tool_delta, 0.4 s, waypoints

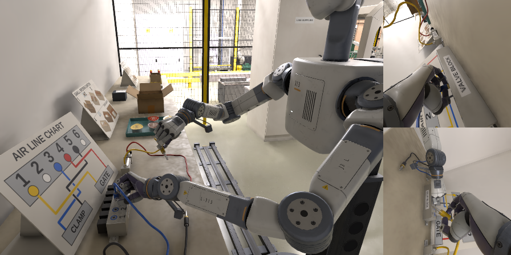R -123 384 792, -63 75 -20, -16 -38 -91, 3, tips 21 33 107, 18 56 109, 6 45 63, -10 43 56, -22 42 51. L -243 468 607, -90 37 -23, 24 -2 -97, 0, tips 13 -38 104, 19 -61 107, 6 -45 63, -10 -43 56, -22 -42 51. Base. Camera 525, 0 35 94, 100 1 0

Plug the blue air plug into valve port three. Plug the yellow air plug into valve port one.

R499500503500500500497t499510496i502489493m500500500r500500500l500500500 L501500500499501502500t507483490i503518489m500500500r500500500l500500500
